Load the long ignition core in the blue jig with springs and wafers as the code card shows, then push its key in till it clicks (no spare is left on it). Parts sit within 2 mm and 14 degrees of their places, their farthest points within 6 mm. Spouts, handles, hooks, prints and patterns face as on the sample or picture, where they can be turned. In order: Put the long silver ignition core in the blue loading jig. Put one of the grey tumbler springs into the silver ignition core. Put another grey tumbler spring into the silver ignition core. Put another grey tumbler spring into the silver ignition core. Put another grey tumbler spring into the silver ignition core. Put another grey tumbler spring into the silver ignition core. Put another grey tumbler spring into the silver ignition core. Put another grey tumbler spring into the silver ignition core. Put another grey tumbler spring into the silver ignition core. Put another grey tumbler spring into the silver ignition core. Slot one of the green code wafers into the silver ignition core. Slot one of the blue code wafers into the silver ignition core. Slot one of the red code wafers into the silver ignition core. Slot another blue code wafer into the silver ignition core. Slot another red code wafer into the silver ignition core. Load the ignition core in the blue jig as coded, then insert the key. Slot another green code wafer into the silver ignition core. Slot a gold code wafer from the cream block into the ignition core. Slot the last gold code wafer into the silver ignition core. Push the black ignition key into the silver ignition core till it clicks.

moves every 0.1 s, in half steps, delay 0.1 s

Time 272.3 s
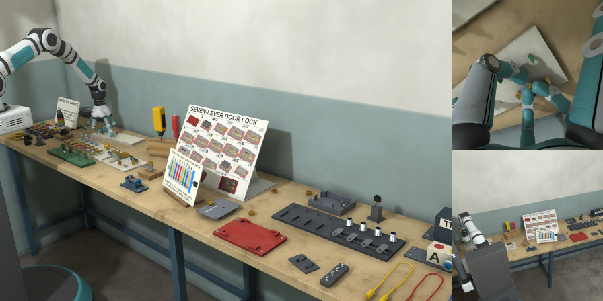C520 R333682831500600500560500580012t500487632i610464632m508511632r492512632l389464631e301552761

R501494498t500499500i504499496r500499500l498500498
R501490498i504498496
R500478494i506498494
R503464488i504499496
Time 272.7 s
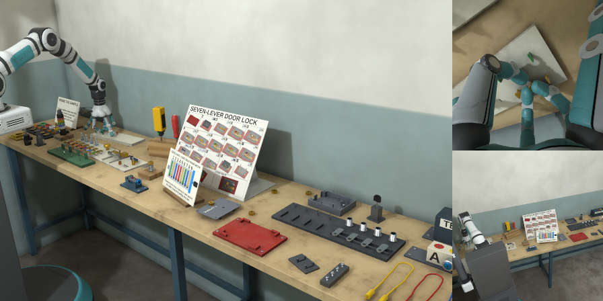C520 R333681832500600500560500580011t500487632i609465633m508510632r492511632l391465633e301552761

R510450476i504499496
R516438459
R523438438500502500500
R531450418
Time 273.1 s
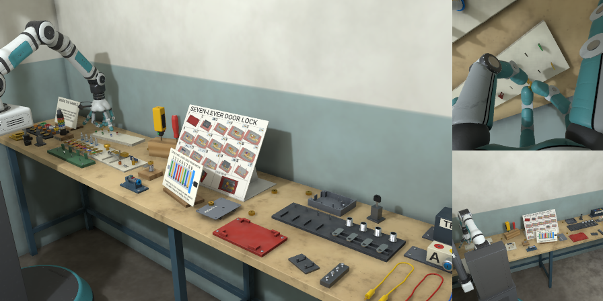C520 R335672827500600500560500580011t500486632i610465632m508510632r492511632l390465632e301542757

R538466405
R540478400
R539488397500502500500
R539494397
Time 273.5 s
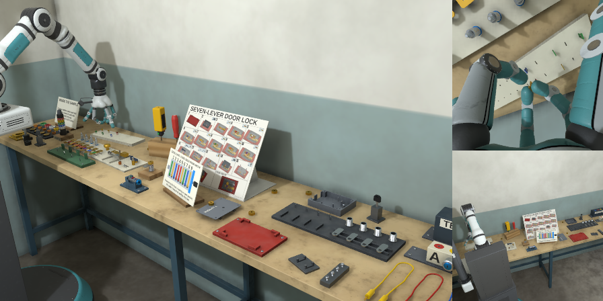C520 R342664808500600500560500580011t500486632i610465632m508510632r492511632l390465632e304529746

R539496397498502499500
R542498396498502499500
R542498396498502499500
R539498397500504500500
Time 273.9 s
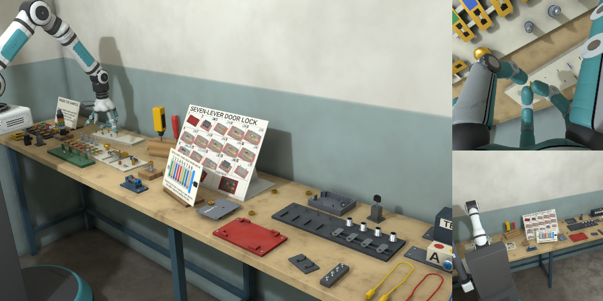C520 R351663786500600500562500579011t500486632i610465632m508510632r492511632l390465632e309522735

R539498397
R539500397498502499500
R539498397498502499500
R539498397
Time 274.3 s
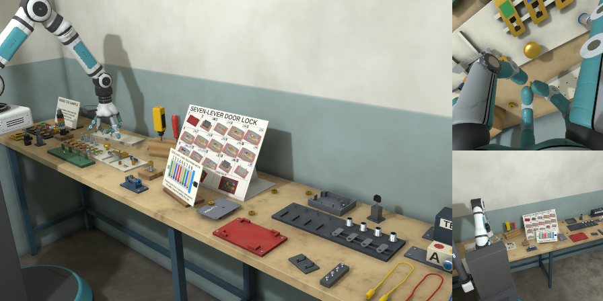C520 R358663766500600501563499578011t500486632i610465632m508510632r492511632l390465632e313518724

R539498397500504500500
R539498397
R539500397498502499500
R539500397498502499500
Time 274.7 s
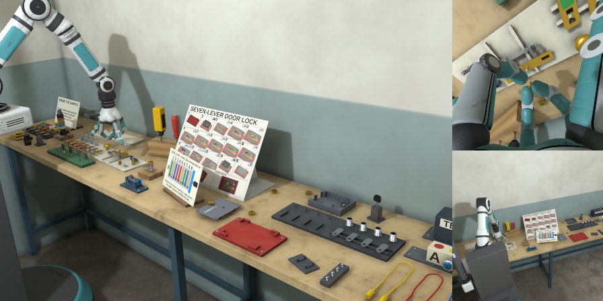C520 R368663741500600501565499576011t500486632i610465632m508510632r492511632l390465632e318516713

R539498397498504499500
R538498399
R538498399498502499500
R536498398498502499500
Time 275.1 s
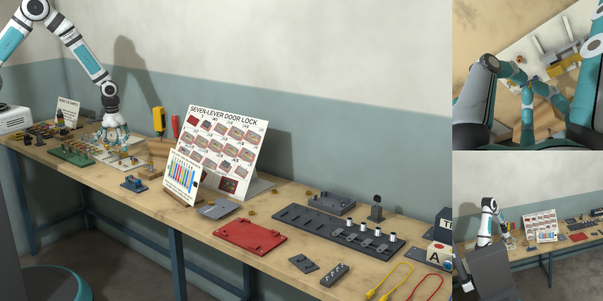C520 R377663719500600501566500575011t500486632i610465632m508510632r492511632l390465632e323516702

R539498397
R539498397500502500500
R538498399500504500500
R538498399
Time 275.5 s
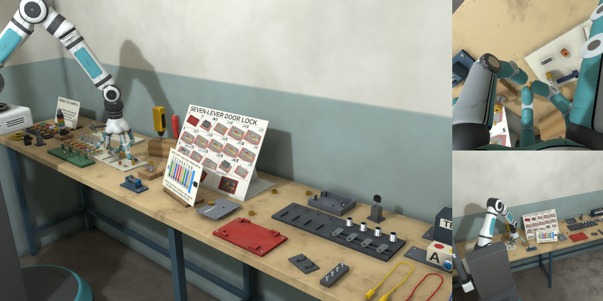C520 R386663697500600501567500574011t500486632i610465632m508510632r492511632l390465632e327518691

R536500398498502499500
R536500398
R536502405498502499500
R534506410
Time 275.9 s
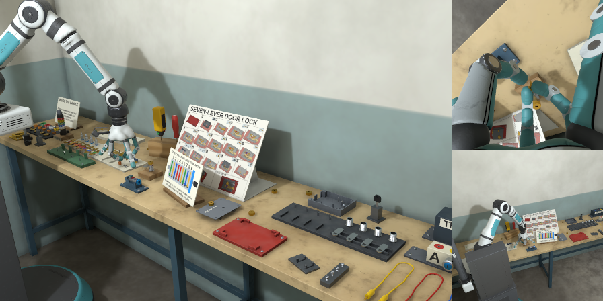C520 R394663675500600501568500573011t500486632i610465632m508510632r492511632l390465632e331521680

R526516429
R517528453
R508534475
R501532492
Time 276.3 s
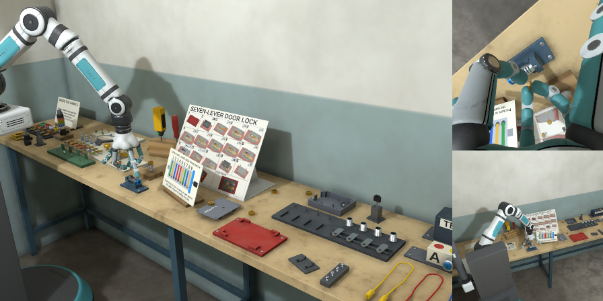C520 R400667660500600500569500572011t500486632i610465632m508510632r492511632l390465632e335527672

R498522499
hold
hold
hold
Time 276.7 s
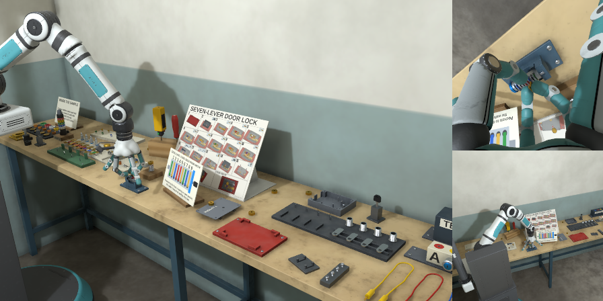C520 R401672658500600500569500572011t500486632i610465632m508510632r492511632l390465632e337531671

hold
hold
R497498503
hold
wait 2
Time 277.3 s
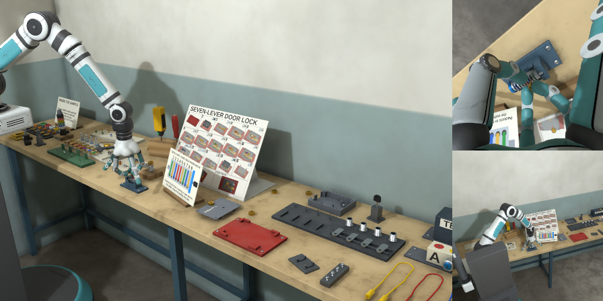C520 R401672659500600500569500572011t500486632i610465632m508510632r492511632l390465632e337531671

R498504499
R498510499
R497508501
R497504501
hold
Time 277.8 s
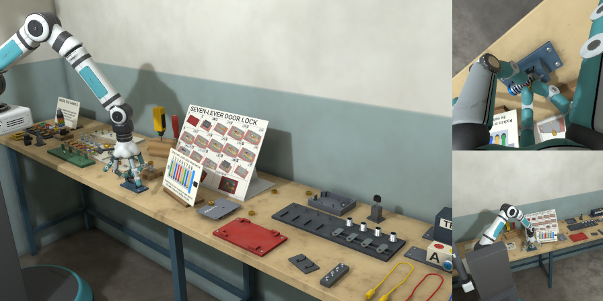C520 R400674659500600500569500572011t500486632i610465632m508510632r492511632l390465632e338532671

R497500501
R497498501
R497498503
R497498503
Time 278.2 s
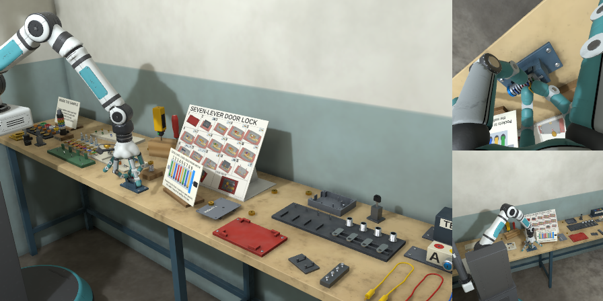C520 R400674659500600500569500572011t500486632i610465632m508510632r492511632l390465632e338532671

hold
R497498503
hold
R498500499
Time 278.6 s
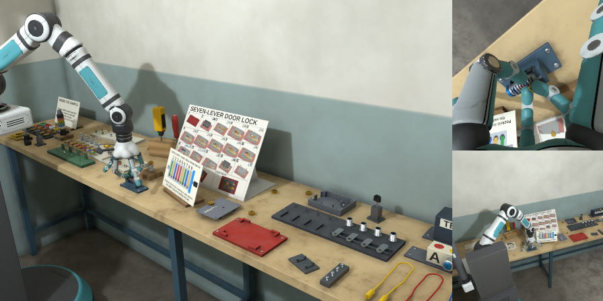C520 R400674659500600500569500572011t500486632i610465632m508510632r492511632l390465632e338532672

hold
R501500498
R501500498
hold
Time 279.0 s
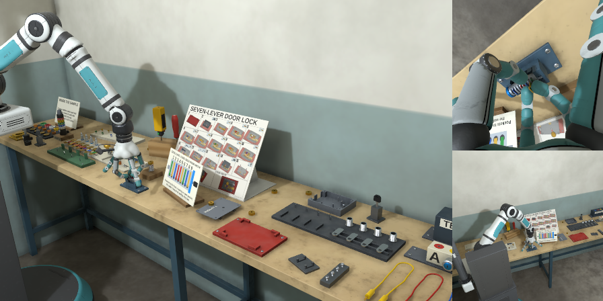C520 R400675659500600500569500572011t500486632i610465632m508510632r492511632l390465632e338532672

R498500499
hold
hold
hold
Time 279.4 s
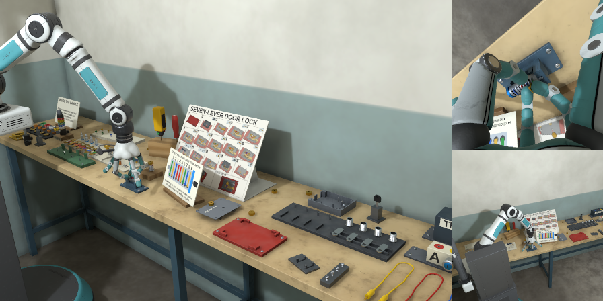C520 R400675659500600500569500572011t500486632i610465632m508510632r492511632l390465632e339532671

hold
hold
R496498499t500496500m502504500r498503500
R494498498t500495500r498504500
R497490497
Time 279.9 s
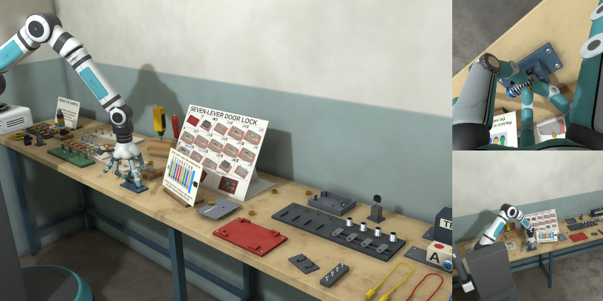C520 R400675659500600500569500572012t500485632i610465632m509511632r491511632l390465632e338532671

R503482497
R514476493
R522476487
R525480486
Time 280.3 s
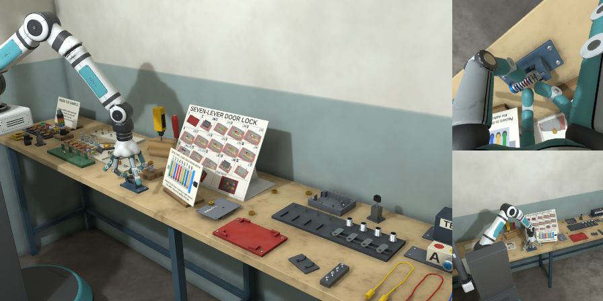C520 R402672658500600500569500572020t500481632i610465632m510514632r490514632l390465632e338531671

R524486488
R519488490
R513492494
R505496498
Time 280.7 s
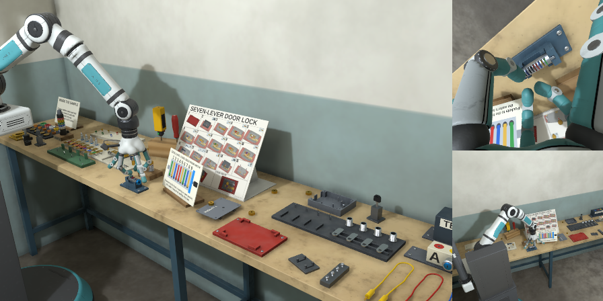C520 R407669655500600500569500572020t500481632i610465632m510514632r490514632l390465632e338532670

hold
hold
R495488507
R491476518
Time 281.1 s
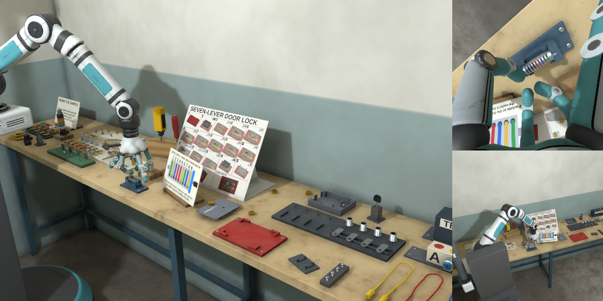C520 R408669655500600500569500572020t500481632i610465632m510514632r490514632l390465632e339533670

R481474538
R473480556
R466486575497500501500
R461490588497498503500
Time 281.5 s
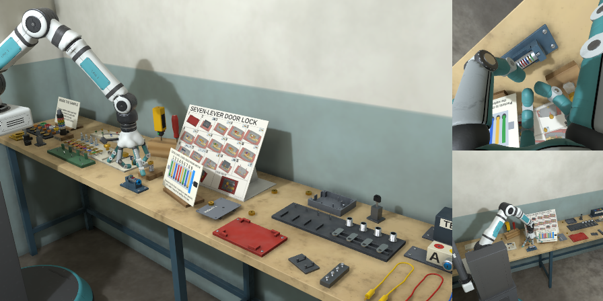C520 R405664662500600500569500572020t500481632i610465632m510514632r490514632l390465632e335528674

R458494595497498503500
R454496598
R454498600499498504500
R454498600497498503500
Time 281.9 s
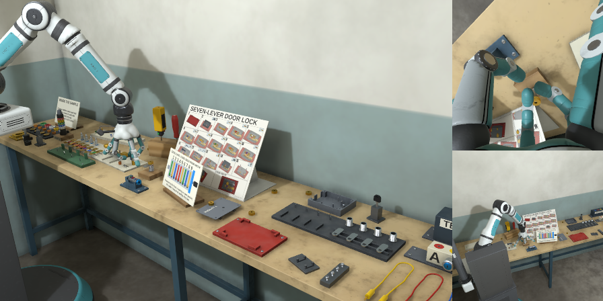C520 R396663682499600497568503573020t500481632i610465632m510514632r490514632l390465632e332522685

R454498598497498503500
R454498598499498504500
R454498598499498504500
R454498600497498503500
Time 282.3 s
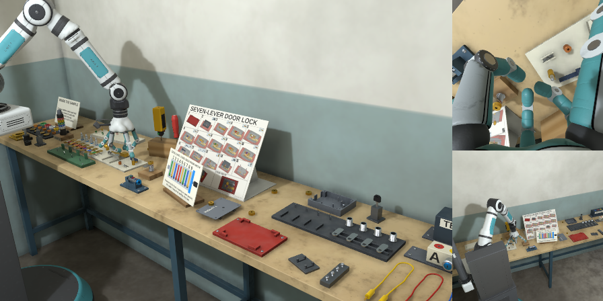C520 R386663704496600494567507574020t500481632i610465632m510514632r490514632l390465632e328519696

R455498601497498503500
R456498599497496503500
R454498598498496506500
R454498598498498506500
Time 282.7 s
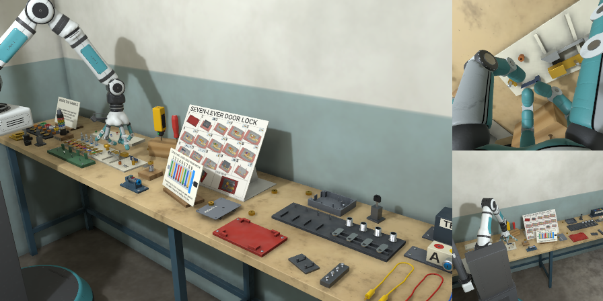C520 R377663726495599491566510575020t500481632i610465632m510514632r490514632l390465632e324519709

R456500599497498503500
R456500599497498503500
R455498596499498504500
R457498597499498504500
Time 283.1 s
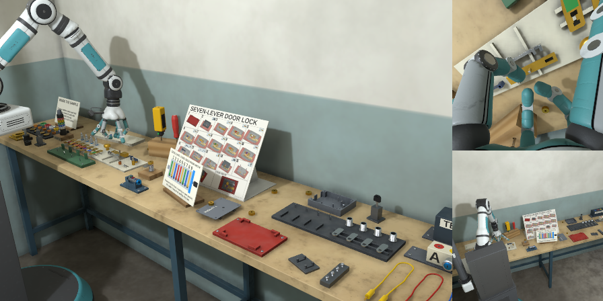C520 R367663747492599487564515575020t500481632i610465632m510514632r490514632l390465632e320521721

R457498597499498504500
R454500598496498505500
R456498599496498505500
R456498599499498504500
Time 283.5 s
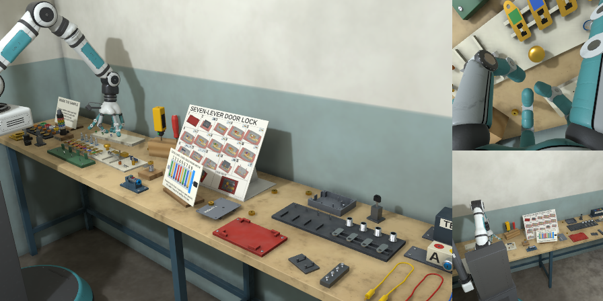C520 R357663769489598485562519576020t500481632i610465632m510514632r490514632l390465632e316525732

R457498597499498504500
R457498597499498504500
R457500597499498504500
R455500596499498504500
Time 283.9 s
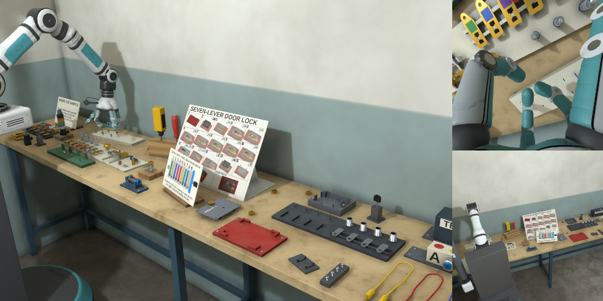C520 R348663791487597482561522576020t500481632i610465632m510514632r490514632l390465632e311532743

R455500596499498504500
R457500597499498504500
R458504593499498504500
R461506588499498502500
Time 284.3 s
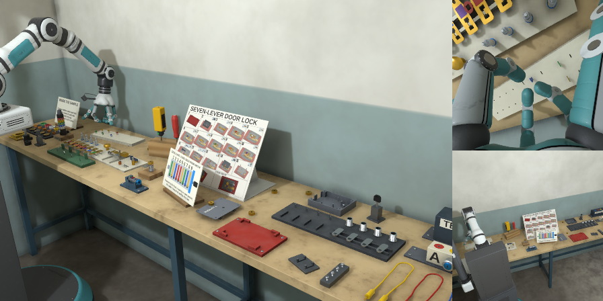C520 R339663810485597480559525577020t500481632i610465632m510514632r490514632l390465632e307542754

R468510575499498502500
R472516564
R479522548
R484526535
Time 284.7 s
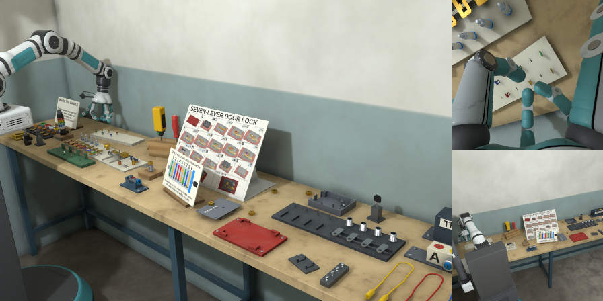C520 R331666830484596478558528577020t500481632i610465632m510514632r490514632l390465632e303557762

R490524520
R494522509500500500500
hold
R501502498
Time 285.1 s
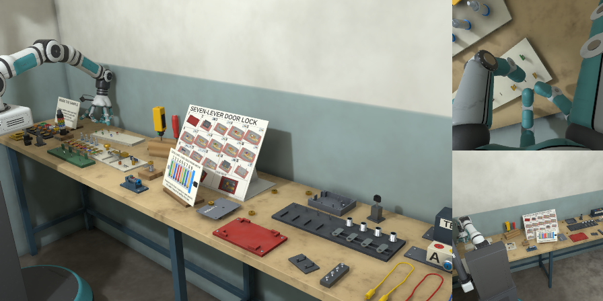C520 R328672835484596478558528577020t500481632i610465632m510514632r490514632l390465632e302566765

hold
hold
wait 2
R502498494
hold
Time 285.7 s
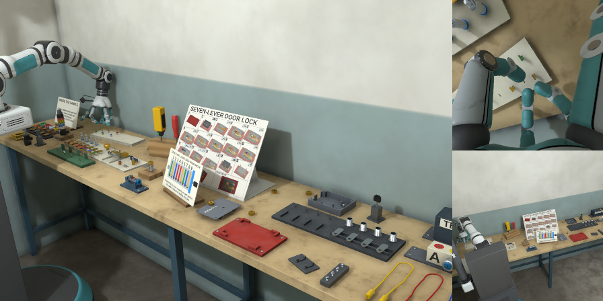C520 R328672836484596478558528577020t500481632i610465632m510514632r490514632l390465632e302566766

hold
hold
R497508497
R495520496
R495530496
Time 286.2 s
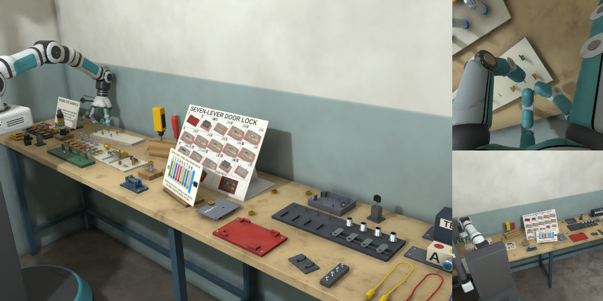C520 R328673835484596478558528577020t500481632i610465632m510514632r490514632l390465632e302566765

R497532497
R497528497
R499518497
R501506498
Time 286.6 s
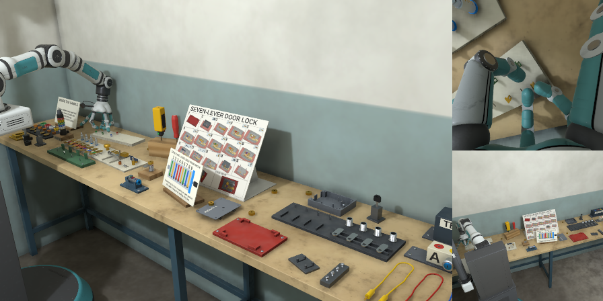C520 R327680835484596477558528577020t500481632i610465632m510514632r490514632l390465632e302571766

hold
hold
R500498496t500502500i503499497m499499500r501499500
Rt500505500m497496500r503496500
hold
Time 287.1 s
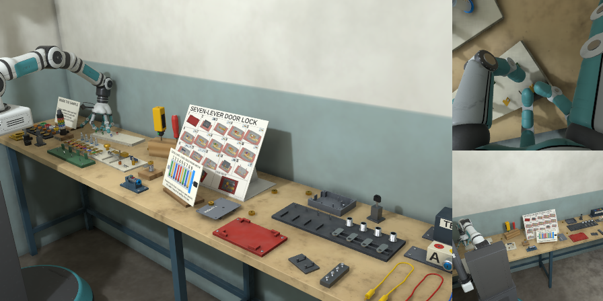C520 R327681835484596478558528577019t500482632i610465632m510514632r490514632l390465632e302572766

R501498498t500501499i502499498m499499499r501499499l497499497
Rt500501499i501499499m499499499r501499499l499499499
Ri500500499
Ri499500500m499499500l501500500
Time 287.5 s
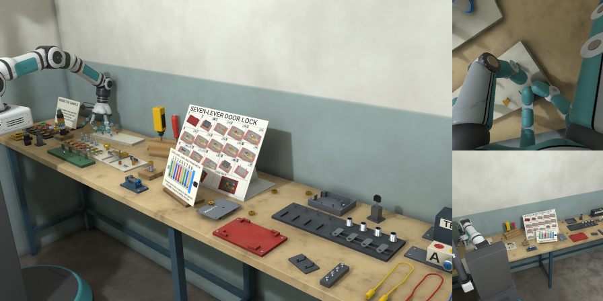C520 R327681835484596478558528577012t500485632i610464632m508511632r492511632l390465632e302572766

Rt500501500
Rl501501501
Rl503501502
Ri504499497
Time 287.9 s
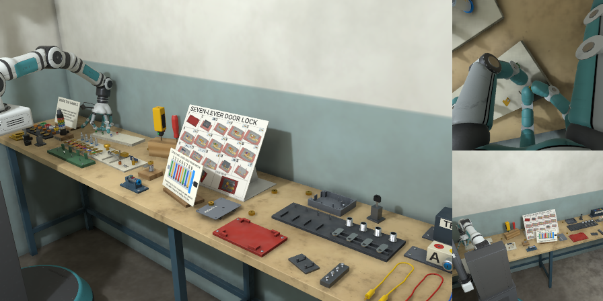C520 R327681835484596478558528577011t500487631i605466636m508511632r492511632l391465633e302572766

R499492497
R500484496
R503470493
R506458485
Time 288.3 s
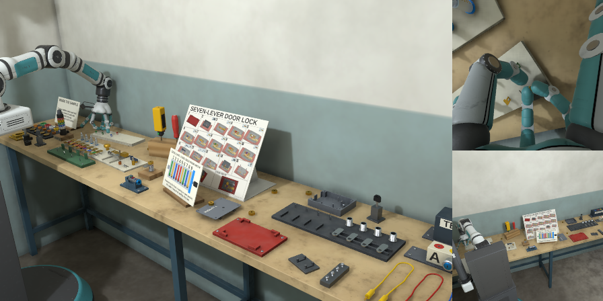C520 R327680835484596478558528577011t500487631i608465634m508511632r492511632l395466635e302571766

R513444467
R521438448
R532446426
R537460412499502502500
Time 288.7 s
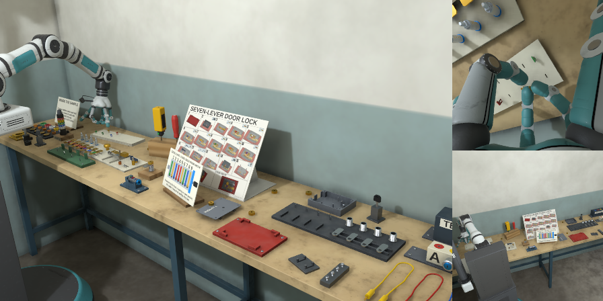C520 R330669829484596478558527577011t500487631i609465633m508511632r492511632l395466635e303557762

R541474402
R542484400500502500500
R543492399
R543494399498502499500
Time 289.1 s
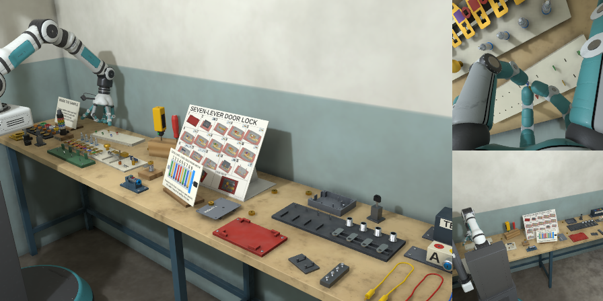C520 R338664809483596479559527576011t500487631i609465633m508511632r492511632l395466635e307541753

R541496398
R541498398500502500500
R543498399500502500500
R542498400
